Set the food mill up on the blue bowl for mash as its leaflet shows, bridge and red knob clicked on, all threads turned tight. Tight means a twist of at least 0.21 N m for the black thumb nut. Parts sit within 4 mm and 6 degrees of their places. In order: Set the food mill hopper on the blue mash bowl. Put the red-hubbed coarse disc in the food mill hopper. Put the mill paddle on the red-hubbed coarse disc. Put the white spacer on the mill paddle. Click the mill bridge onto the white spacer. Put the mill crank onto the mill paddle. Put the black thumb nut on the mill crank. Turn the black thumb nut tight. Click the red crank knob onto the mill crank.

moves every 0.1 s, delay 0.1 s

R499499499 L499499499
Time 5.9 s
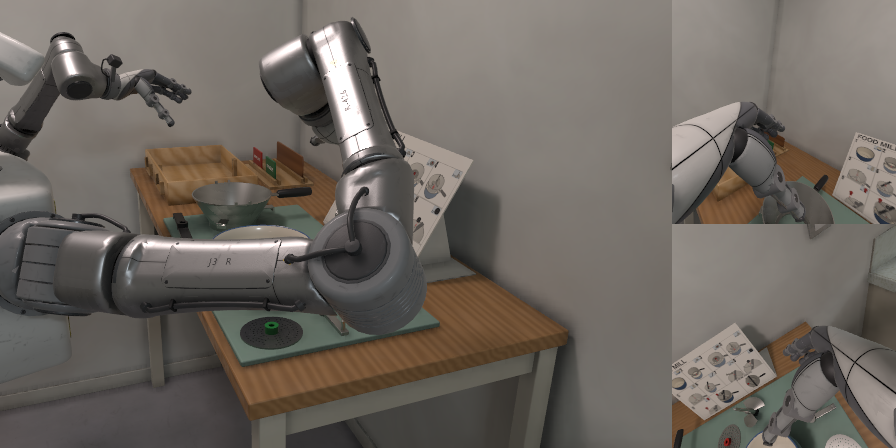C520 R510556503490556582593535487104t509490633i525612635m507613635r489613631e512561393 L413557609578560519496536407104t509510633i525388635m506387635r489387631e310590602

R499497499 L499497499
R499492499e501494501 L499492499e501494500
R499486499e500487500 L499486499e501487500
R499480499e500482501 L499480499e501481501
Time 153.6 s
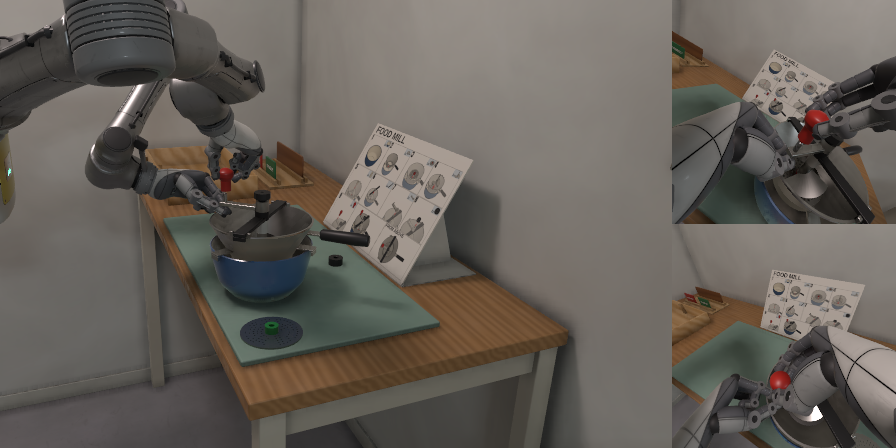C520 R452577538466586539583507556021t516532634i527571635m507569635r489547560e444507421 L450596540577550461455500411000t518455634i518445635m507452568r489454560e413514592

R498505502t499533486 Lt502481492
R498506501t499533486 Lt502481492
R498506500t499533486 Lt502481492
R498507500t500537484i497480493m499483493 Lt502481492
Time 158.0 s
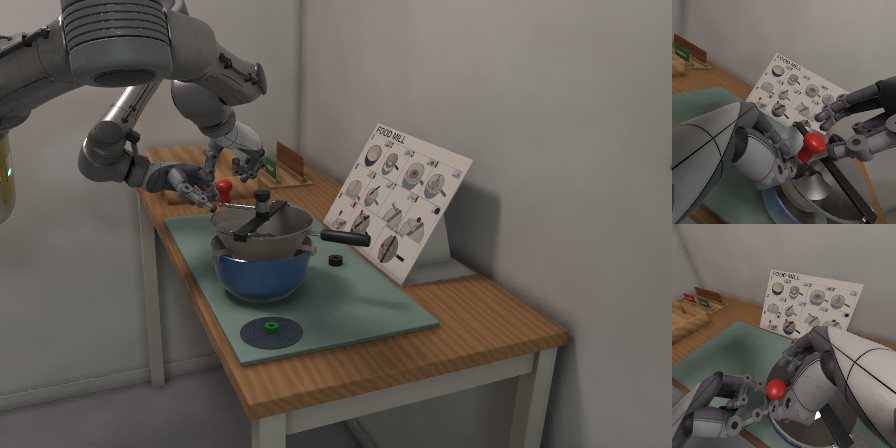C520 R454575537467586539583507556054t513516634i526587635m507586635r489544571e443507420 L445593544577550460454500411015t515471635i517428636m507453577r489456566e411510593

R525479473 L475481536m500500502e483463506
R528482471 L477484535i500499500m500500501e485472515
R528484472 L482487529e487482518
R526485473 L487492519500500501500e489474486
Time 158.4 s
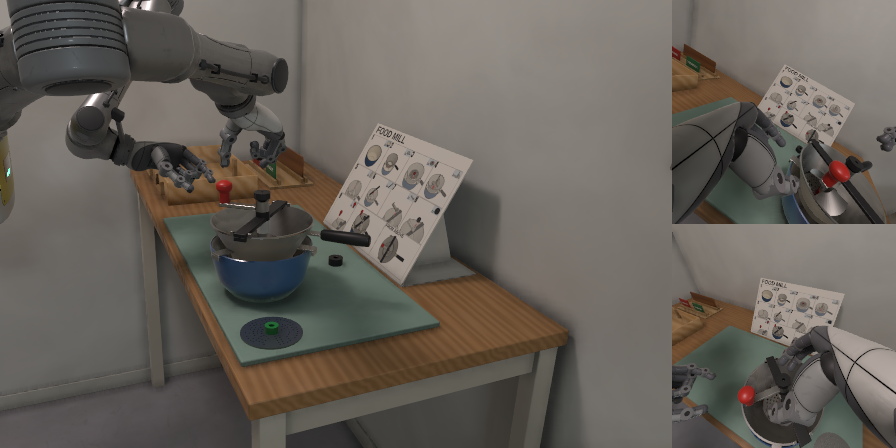C520 R465565525467586539583507556059t512513634i526588635m507588635r489543571e435509409 L434586557577550460454500411031t513482634i516417635m507453579r489457571e405496596

R525487474 L492494513e486461442
R522488474500500500500 L496495506501499500500e490473450
R518490478 Le496491481
R514492487 L499500503
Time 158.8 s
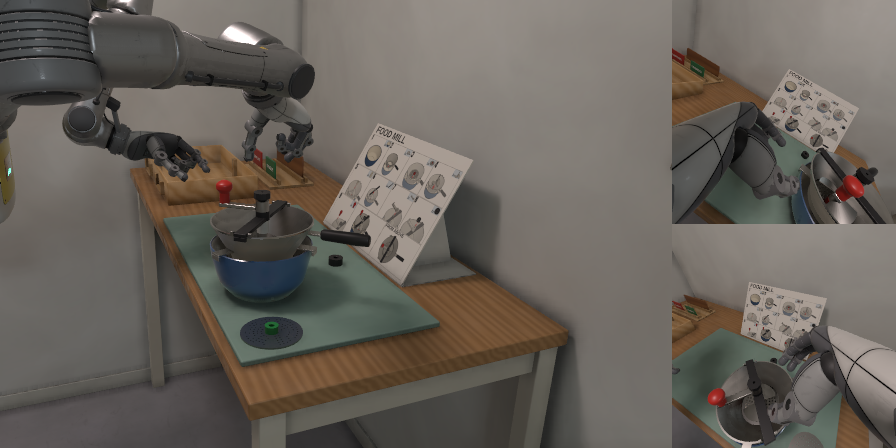C520 R476560513466586539583507556059t512513634i526588635m507588635r489543571e431511403 L431583563577550460454500411032t513482634i516416636m507453580r489457571e400484583

R509494495 L499500505500499500500
hold
hold
L498499498
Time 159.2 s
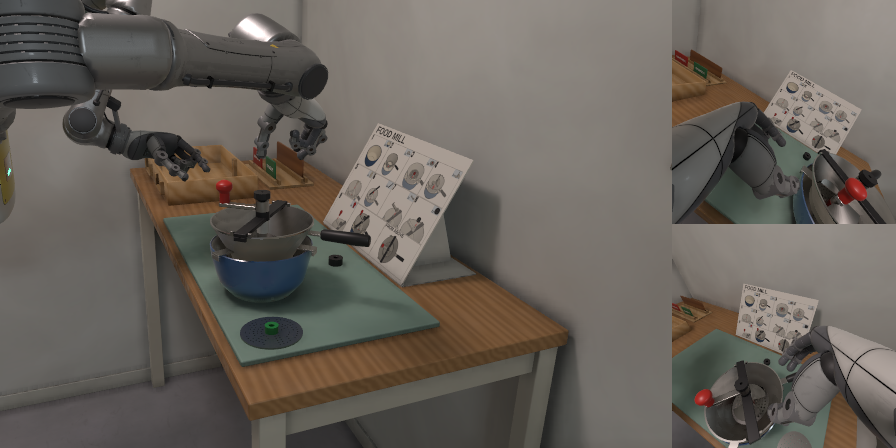C520 R481557510466586539583507556059t512513634i526588635m507588635r489543571e430511402 L431583564577550461455500411032t513482634i516416636m507453580r489457571e400483582

R498499499
hold
hold
hold
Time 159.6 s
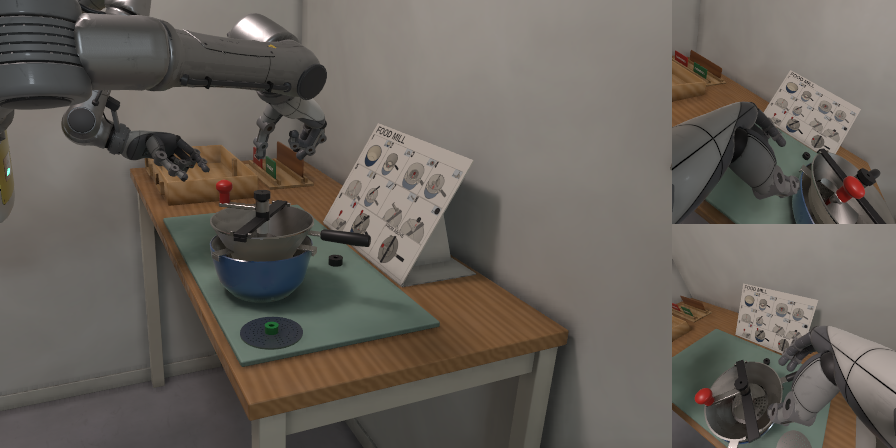C520 R481557509466586539583507556059t512513634i526588635m507588635r489543571e430511402 L431583563577550461455500411032t513482634i516416636m507453580r489457571e400484582

hold
hold
hold
hold
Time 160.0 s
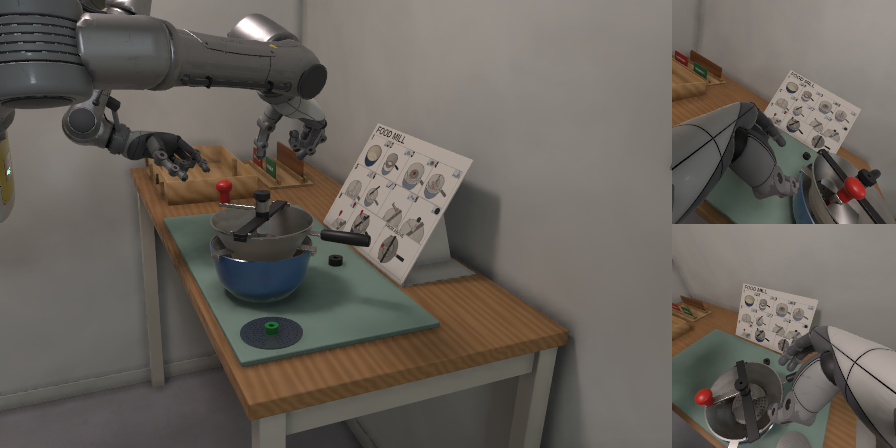C520 R481557509466586539583507556059t512513634i526588635m507588635r489543571e430511402 L431583564577550461455500411032t513482634i516416636m507453580r489457571e400484582

hold
hold
hold
hold
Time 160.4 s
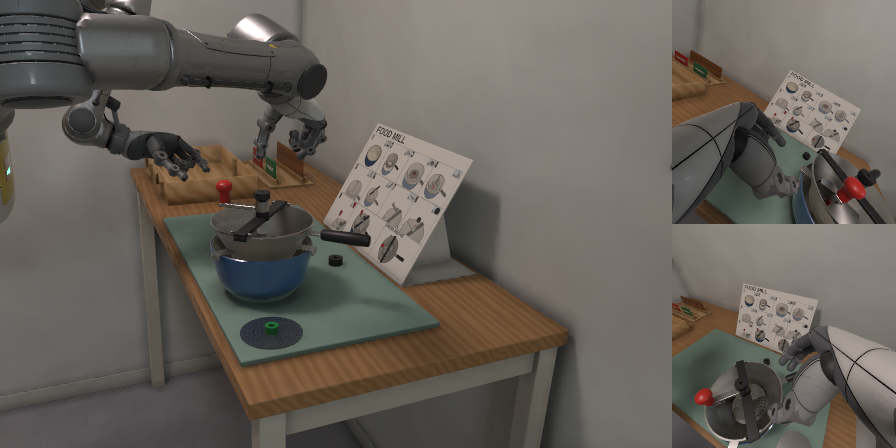C520 R481557509466586539583507556059t512513634i526588635m507588635r489543571e430511402 L431583564577550461455500411032t513482634i516416636m507453580r489457571e400484582

done
